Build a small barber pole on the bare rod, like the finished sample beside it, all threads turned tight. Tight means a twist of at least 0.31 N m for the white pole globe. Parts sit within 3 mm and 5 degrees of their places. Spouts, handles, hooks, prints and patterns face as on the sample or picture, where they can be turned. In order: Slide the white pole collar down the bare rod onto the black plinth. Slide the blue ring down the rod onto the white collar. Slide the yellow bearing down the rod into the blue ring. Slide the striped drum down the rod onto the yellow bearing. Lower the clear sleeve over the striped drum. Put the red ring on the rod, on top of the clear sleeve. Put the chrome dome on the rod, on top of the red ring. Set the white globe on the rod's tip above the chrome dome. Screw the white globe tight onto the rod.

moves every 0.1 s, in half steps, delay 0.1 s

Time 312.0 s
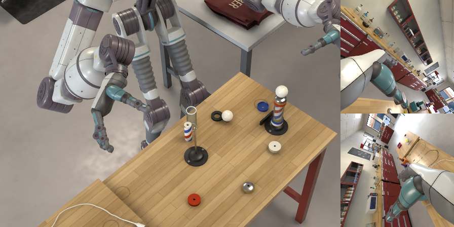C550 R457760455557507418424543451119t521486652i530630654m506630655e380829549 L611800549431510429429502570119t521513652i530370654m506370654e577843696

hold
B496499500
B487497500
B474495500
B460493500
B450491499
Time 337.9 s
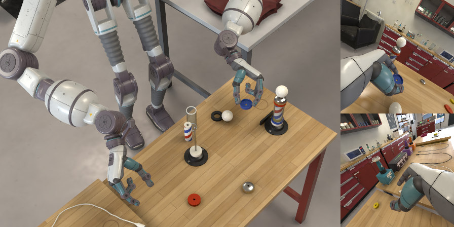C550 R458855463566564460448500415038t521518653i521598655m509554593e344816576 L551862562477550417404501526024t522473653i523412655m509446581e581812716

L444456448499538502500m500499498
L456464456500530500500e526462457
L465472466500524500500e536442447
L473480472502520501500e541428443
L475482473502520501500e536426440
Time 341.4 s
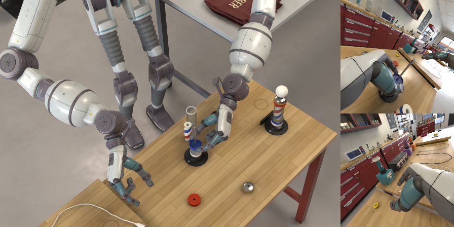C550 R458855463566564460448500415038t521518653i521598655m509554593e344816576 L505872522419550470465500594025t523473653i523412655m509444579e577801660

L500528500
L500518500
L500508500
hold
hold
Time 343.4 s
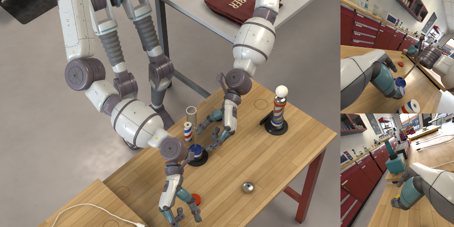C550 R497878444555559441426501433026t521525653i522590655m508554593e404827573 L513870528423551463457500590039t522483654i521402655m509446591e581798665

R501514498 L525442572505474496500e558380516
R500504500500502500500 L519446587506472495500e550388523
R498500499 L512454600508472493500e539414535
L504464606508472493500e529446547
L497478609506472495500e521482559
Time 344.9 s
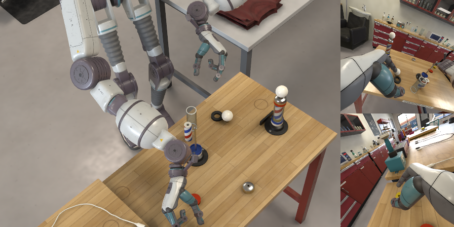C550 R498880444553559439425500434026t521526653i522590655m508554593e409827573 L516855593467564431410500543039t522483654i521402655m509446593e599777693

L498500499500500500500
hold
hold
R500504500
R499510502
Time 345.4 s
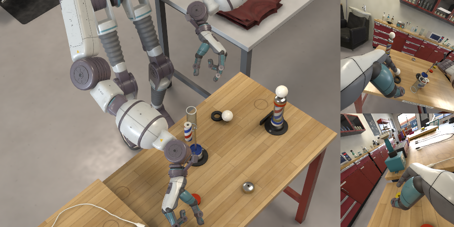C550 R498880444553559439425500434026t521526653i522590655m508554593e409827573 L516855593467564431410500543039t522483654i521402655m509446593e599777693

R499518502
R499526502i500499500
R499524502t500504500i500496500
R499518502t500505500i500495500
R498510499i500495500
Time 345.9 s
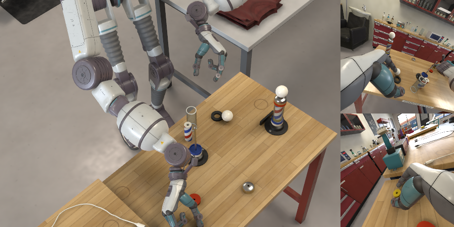C550 R497885444553559439425500434025t521526653i522590655m508554593e411827574 L516855593467564431410500543039t522483654i521402655m509446593e599777693

R500504500t500504500i500495500
Rt500504500i501495500
Rt500504500i501494500
Rt500504500i501494500
Rt500504500i500498500
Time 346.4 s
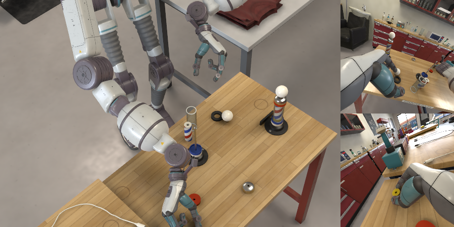C550 R497886444553559439425500434015t522533653i523582655m508554593e411827574 L516855593467564431410500543039t522483654i521402655m509446593e599777693

Rt500503499i500496499m501500499
Rt500509497i501491497m501500497
Rt501512497i502487496m501499496
R500492500t500507498i501493498m500500496
R500482503t500505499i500496499m500500496
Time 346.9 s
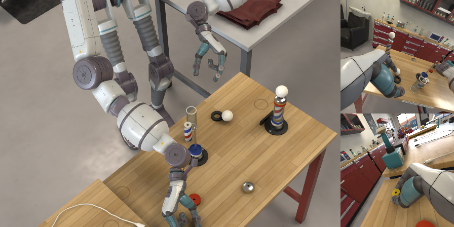C550 R497886444553559439425500434012t522534653i524579654m509554590e411827574 L516855593467564431410500543039t522483654i521402655m509446593e599777693

R500462513500496500500m500500496
R501444528500488500500m500500496e439508501
R500432546500480500500t501506499i501494499m500500496e414510504
R501428564500474500500t501508498i501493498m500500496e401510508
R502430580500470500500t501509498i501491498m500500496e397506510
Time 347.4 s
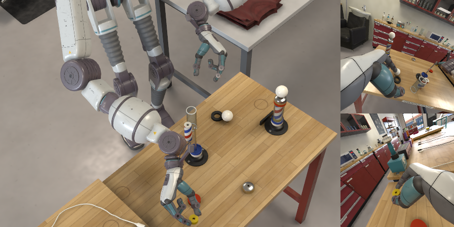C550 R498873452559559445431500427013t521534653i523580655m509554584e399829574 L516855593467564431410500543039t522483654i521402655m509446593e599777693

R504430584500470500500t501510498i501490497e400496506
R503434585501468498500t502511497i502489497m500501497e405490503
R503440588501468498500t502513497i502487496e409484501
R505442589501468498500i502488497m500502498e416478498
R506442590501466498500t501513497i502487497e420472497
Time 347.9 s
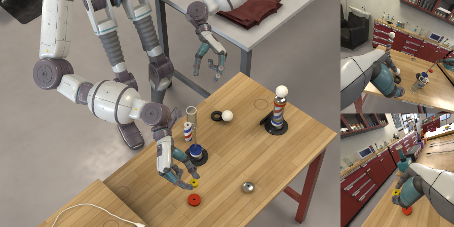C550 R499855476571559462453500412012t522534653i523579654m509555579e374828576 L516855593467564431410500543039t522483654i521402655m509446593e599777693

R505446592501466498500e424468495
R506450595500466500500e429466494
R506456598500468500500e435464493
R506458598501468498500
R505468592501468498500
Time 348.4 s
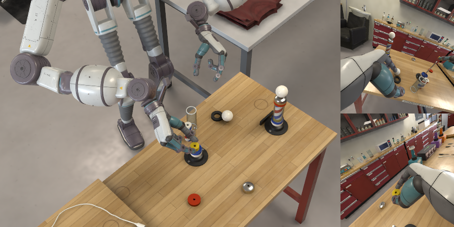C550 R500842500579559482478499403013t521535653i523579655m509556578e355821575 L516855593467564431410500543039t522483654i521402655m509446593e599777693

R506478585501472498500
R505492566503478500500e467476497
R503504542502484501500e478482496
R500506520500490500500e487490497
Rt501511498i501489497e494496501
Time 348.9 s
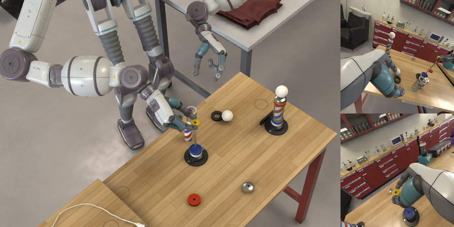C550 R501838520581559499499500400013t521535653i523579655m509556578e345815575 L516855593467564431410500543039t522483654i521402655m509446593e599777693

Rt501507499i501493498
Rt501505499i501495498m500500501
Ri501495499
Rm500499501
R500502500
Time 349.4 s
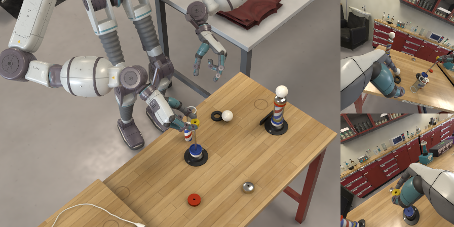C550 R501838521581559501501500400014t521534653i523580654m509556579e344814575 L516855593467564431410500543039t522483654i521402655m509446593e599777693

R498508499
R498514499
R498516499
R500516500
R500520500
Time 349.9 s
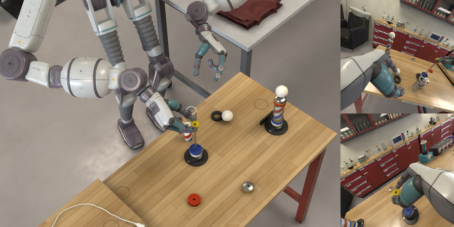C550 R501841521581559501501500400013t522534653i523580655m509555579e344815576 L516855593467564431410500543039t522483654i521402655m509446593e599776693

R500526500
R500542500e503514510
R500558500e506520515
R500568500e509526522
R498568499e509528524
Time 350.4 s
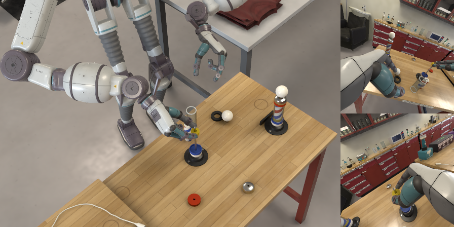C550 R501852521581559501501500400013t522534653i523580655m509555579e345819579 L516855593467564431410500543039t522483654i521402655m509446593e599777693

R500572500e511528526
R500568500e512528524
R500558500e511524521
R499546502e509520517
R498530499
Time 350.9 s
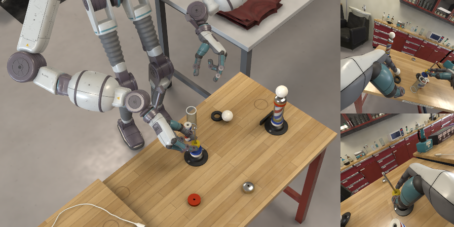C550 R501870521581559501501500400013t522534653i523580655m509555579e348826585 L516855593467564431410500543039t522483654i521402655m509446593e599777693

R500522500
R500516500
R500512500
R500506500
hold
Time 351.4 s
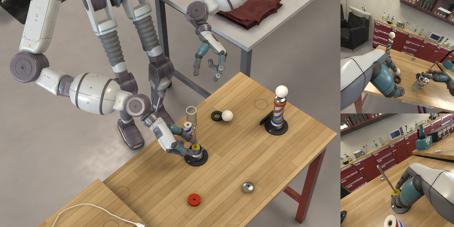C550 R501875521581559501501500400013t522534653i523580655m509555579e349829587 L516855593467564431410500543039t522483654i521402655m509446593e599777693

hold
hold
R500500500t500503499i500497499
R500498500t500499500i500501500
hold
Rt500499500i500501500
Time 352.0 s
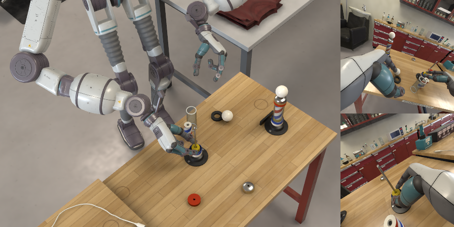C550 R501875521581559501501500400015t522533653i523581655m509555579e349829587 L516855593467564431410500543039t522483654i521402655m509446593e599777693

Rt500499500i500501500
Rt500498500i500502500
Rt500495500i499505500m500500501
Rt500492500i499509500m500499507
R490496500t500494500m500500507
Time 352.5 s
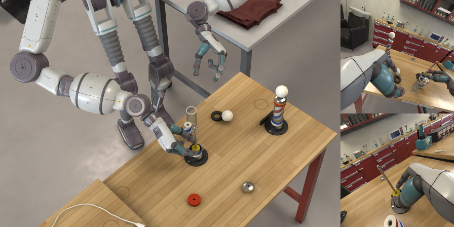C550 R501874521581559501501500400020t522530653i523585655m509555580e349829587 L516855593467564431410500543039t522483654i521402655m509446593e599777693

R477488500500496500500m500500507
R458474503500488503500m499500507
R446464509498478506500m499499506
R451456521498470506500e434396442
R469454537500466507500t500502500i500498499m500500502e447392437
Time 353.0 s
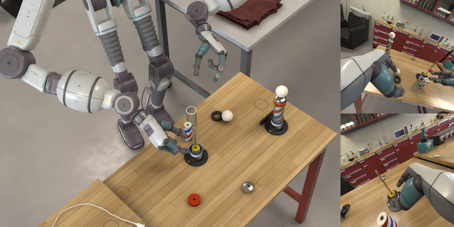C550 R491869523579561509512499401028t522525653i522591655m508554591e340819583 L516855593467564431410500543039t522483654i521402655m509446593e599777693

R497456550500464507500t500504500i500495499m500501500e473402437
R519466560500464507500t500501500i500498500m500501501
R531478559498466509500t500502500i500498500
R531490551500468507500t499499500i499501500m500500501
R522502534501476506500
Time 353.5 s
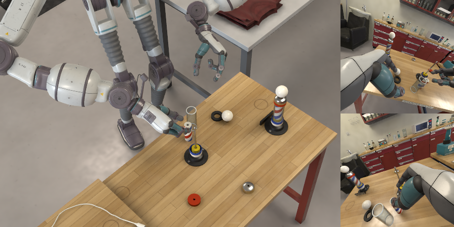C550 R493860538568567530542499409024t522527653i522589655m508555593e334798568 L516855593467564431410500543039t522483654i521402655m509446593e599777693

R512512517501484506500i500501500
R505512506500490503500
hold
hold
hold
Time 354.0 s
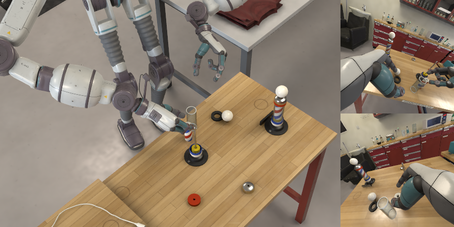C550 R495862541563568537551500414025t521526653i522589655m508554593e339791561 L516855593467564431410500543039t522483654i521402655m509446593e599777693

R500510503
R500520503
R499532502
R500538500t500501500i499499500
R500534500t500504500i500496500
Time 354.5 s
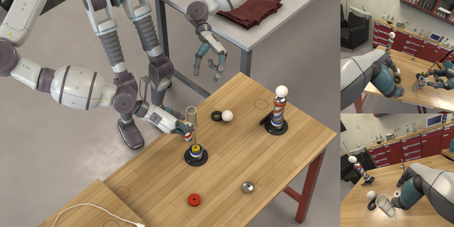C550 R495866542563568537551500414025t521526653i522589655m508554593e339793562 L516855593467564431410500543039t522483654i521402655m509446593e599777693

R500522500
Rt500504500i500496500
R500504500t500503500i500496500
Rt500503500i500496500
Rt500503500i501495500
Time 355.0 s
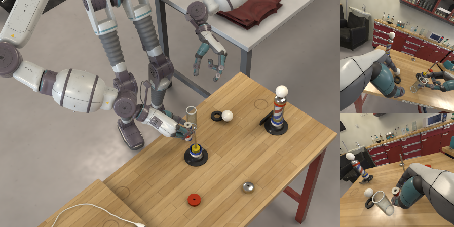C550 R495871542563568537551500414018t521531653i523585655m508554593e340796563 L516855593467564431410500543039t522483654i521402655m509446593e599777693

Rt500503500i501495500
Rt500504500i501496500
Ri500495500
Ri500497499
R500498500t501508498i501490497m500500497
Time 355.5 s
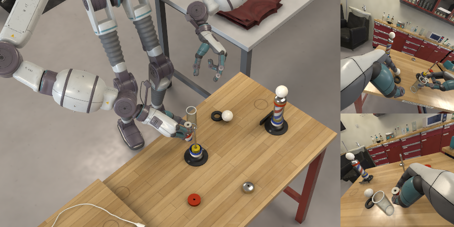C550 R495871542563568537551500414012t522534653i523580655m508554593e340796563 L516855593467564431410500543039t522483654i521402655m509446593e599777693

R500490500500502500500t501515496i502485495m500499496
R500478500500504500500t501517495i502484495
R500460500500512500500t502517495i503484495m500500496e485504513
R501442498500520500500m500500496e480516523
R501434498500528500500m500500496e483528529
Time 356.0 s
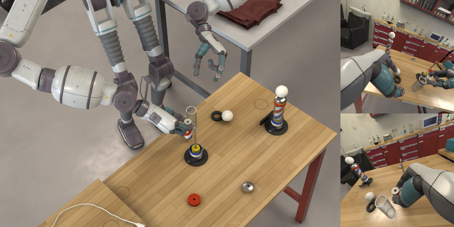C550 R495864541565568533545500411010t521536653i524578654m508554588e339797565 L516855593467564431410500543039t522483654i521402655m509446593e599776693

R502434497500532500500i502483495m500500496e490534530
R505434494498534499500e499532524
R505438494500536500500m500500496 L500500500
R503438492500536500500
R504438491500534500500m500500497
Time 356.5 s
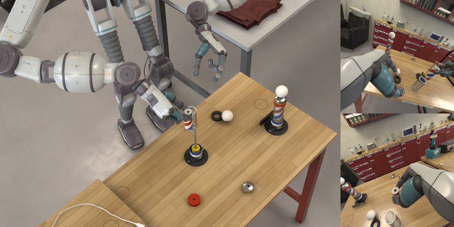C550 R496849539572568515520500402010t521536653i523578655m508554583e337804571 L516855593467564431410500543039t522483654i521402655m509446593e599777693

R507440488498534499500m500501498e536530500
R510442487500534500500e548530494
R512444484499536502500m500502498e557530491
R513442480499536502500
R515448474500534500500
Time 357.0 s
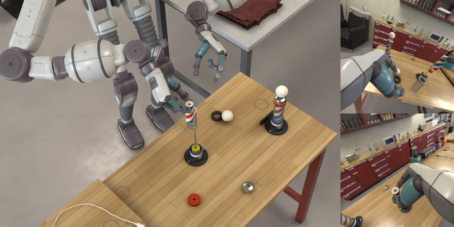C550 R497831534573568488484500401011t521536653i523578655m509556579e346812571 L516855593467564431410500543039t522483654i521402655m509446593e599777693

R517456471500534500500
R519466462499534502500e583522483
R520480460499532502500e579518485
R516498469499524502500e560516493
R511510483499516502500e540514500
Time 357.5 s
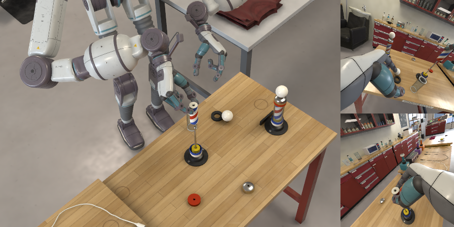C550 R501821524566568468456500410011t521536653i523578655m509556578e366818568 L516855593467564431410500543039t522483654i521402655m509446593e599777693

R505508494500508500500
R501502498500504500500
R500500500
hold
hold
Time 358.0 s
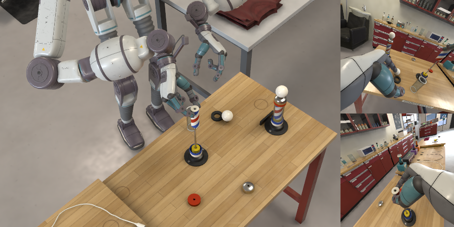C550 R502823522564568464451500413011t521536653i523578655m509556578e371820569 L516855593467564431410500543039t522483654i521402655m509446593e599777693

hold
R498506499
R496512499501500498500
R496516499
R498518499
R502524501500510500500
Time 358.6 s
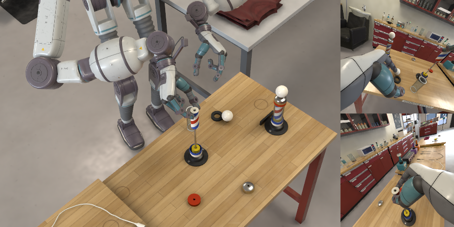C550 R501825522564568464451501413011t521536653i523578655m509556578e370821569 L516855593467564431410500543039t522483654i521402655m509446593e599777693

R502528504500522500500e537522514
R504532505502530501500e553528516
R506534505500536500500e565532520
R506538505500538500500
R506536505499538502500
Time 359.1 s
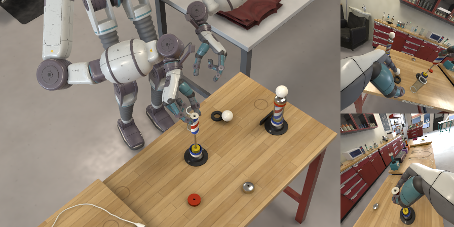C550 R501833522556568452434502425011t521536653i523578655m509556578e379827574 L516855593467564431410500543039t522483654i521402655m509446593e599777693

R506536505499538502500e575540540
R506536505500538500500e579546555
R506538505500538500500e583546563
R506536505499538502500e584540564
R508538503499538502500e585534567
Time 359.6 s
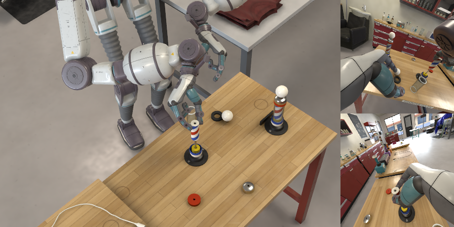C550 R502842523537568436413502451011t521536653i523578655m509556578e399838586 L516855593467564431410500543039t522483654i521402655m509446593e599777693

R506536502500538500500e594534582
R506536502500538500500e595532590
R506538502499534502500e589522581
R506530502499524502500e562510557
R502524501499512502500e534506538
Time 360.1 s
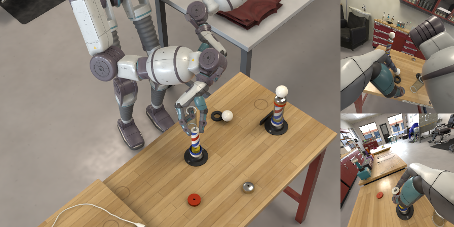C550 R503852523514568428401502483011t521536653i523578655m509556578e422847607 L516855593467564431410500543039t522483654i521402655m509446593e599777693

R500518500e517506528
R500516500e510506523
R500508500
hold
hold
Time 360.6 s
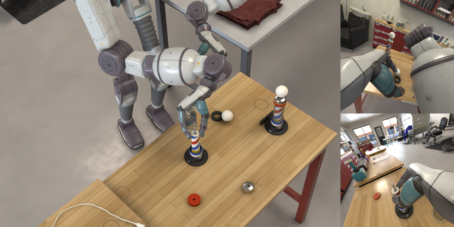C550 R503856523509568427401501488011t521536653i523578655m509556578e427848614 L516855593467564431410500543039t522483654i521402655m509446593e599776693

hold
R500504500t502512497i502487496
Rt501504499i501496499
Rt499500500i500501500
Rt499500500
Rt499499500
Ri500501500
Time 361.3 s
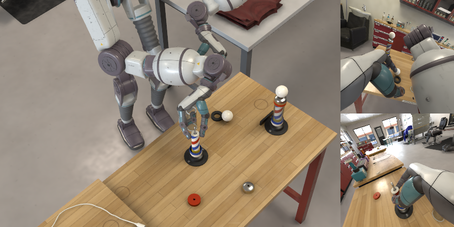C550 R503857523509568427401501488013t522535653i523580655m509556578e427848614 L516855593467564431410500543039t522483654i521402655m509446593e599777693

Rt500497500i499503500
Rt500492500i499508500m500499504
Rt500492500i499509500m500499507
Rt500499500i500501500m500500507
R498496509t500499500i500501500m500500507
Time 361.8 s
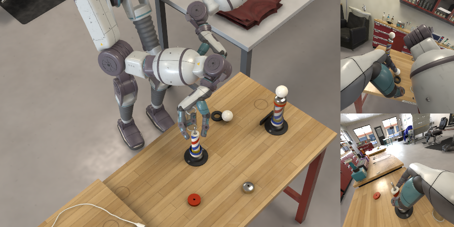C550 R503857523509568427401501488024t521527653i522588655m509555583e427848614 L516855593467564431410500543039t522483654i521402655m509446593e599777693

R494490521500496500500t500497500i499503500
R488486536500484500500t500492501i499508500
R479482544500474500500m500500503
R474482543500468500500t500496500
R471484541500466500500m500500502e410518506
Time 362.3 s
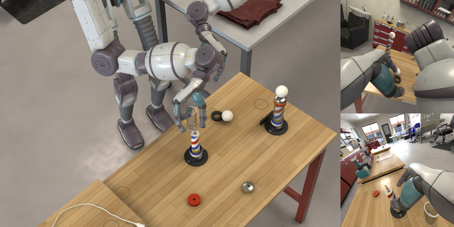C550 R500853531519568429403501475033t521521654i522594655m509555590e419851617 L516855593467564431410499543039t522483654i521402655m509446593e599777693

R469488537500466500500m500500502
R466490535500466500500
R467492533500464500500m500499502
R467496533500464500500e397498500
R470498535500466500500e400492496
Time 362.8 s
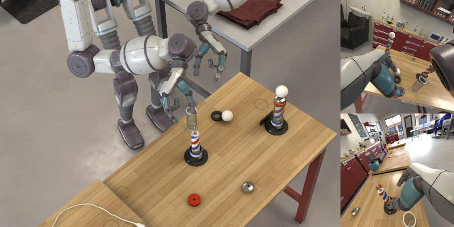C550 R492850541541568440417501445033t521521653i522595655m509555592e393855619 L516855593467564431410500543039t522483654i521402655m509446593e599777693

R476502537500466500500e404488497
R490504536500464500500
R506508535500464500500
R520510530500464500500
R529514525500464500500e456482479
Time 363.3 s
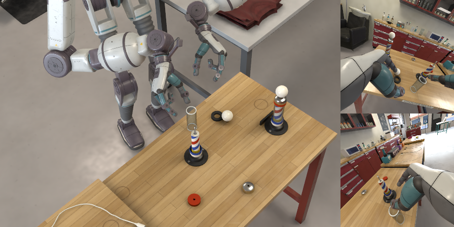C550 R490852552558568456439500421033t521521653i522595655m509554593e370852618 L516855593467564431410500543039t522483654i521402655m509446593e599777693

R532516517500464500500e460478470
R532518511500466500500e466478469
R524518505501474498500e472482474
R512518501501482498500
R506510499500490500500
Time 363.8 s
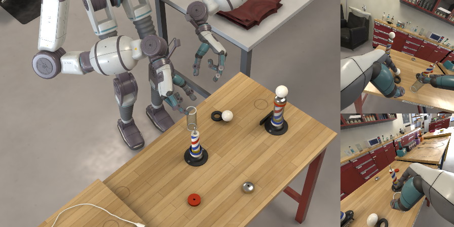C550 R498856557568569474464500407033t521521653i522595655m509554593e361847612 L516855593467564431410500543039t522483654i521402655m509446593e599777693

hold
hold
hold
R498510499
R497522498
R497534498
